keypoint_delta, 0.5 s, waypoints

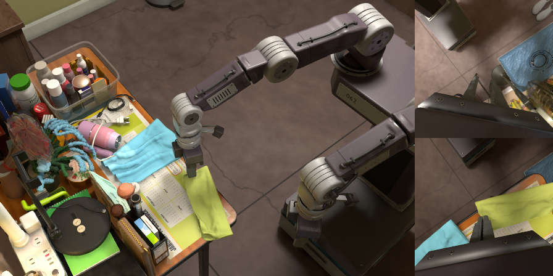R -43 1170 701, 2 100 -8, 29 -8 -95, 2. L 221 1041 451, 0 100 0, -16 0 -99, 30. Camera 1905, 0 82 57, 100 0 0

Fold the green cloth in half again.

R501503499496502518506499484 L500500500
